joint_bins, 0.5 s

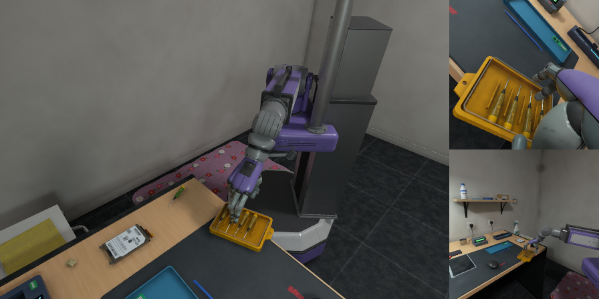R joints -73 96 14 -11 -63 19, 233 566 46, -2 -4 -100, 55 84 -5, 78, tips 17 24 104, 26 124 103, 5 110 118, -9 31 78, -19 32 70. Torso joints 445. Camera 283 1109 625, 3 -81 -58, -100 -4 1

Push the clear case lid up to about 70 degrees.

128 121 126 128 135 129 255 128 128 128 128 136 124 128 143 121 128 128 128 128 128 128 128
